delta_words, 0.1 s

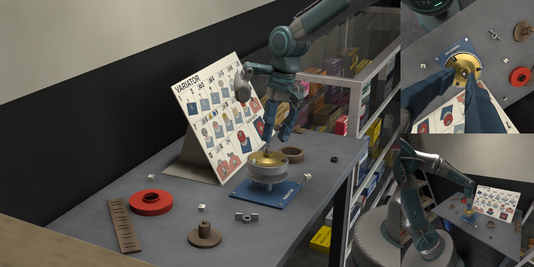R 170 561 1348, -17 98 -4, -96 -17 -20, 26. Base. Camera 719, 0 38 93, 100 1 0

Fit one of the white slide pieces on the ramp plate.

R right 46 down 17 away 11 ccw 3 tipleft 1 B500500500
